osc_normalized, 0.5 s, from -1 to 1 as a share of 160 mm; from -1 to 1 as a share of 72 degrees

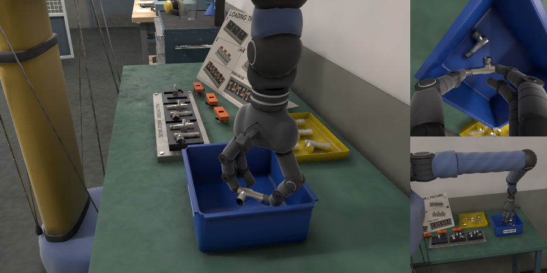R 597 -745 69, 0 7 -100, -76 65 4, 50, tips 0 -37 176, 15 42 178, -15 28 176. Base. Camera 485 -1256 456, 2 88 -47, 100 -2 0

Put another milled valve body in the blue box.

[0.000, 0.000, -0.201, 0.000, 0.000, 0.000, 0.53, 0.000, 0.000, 0.000, 0.000, 0.000, 0.000, 0.000, 0.000, 0.000, 0.000, 0.000, 0.000]
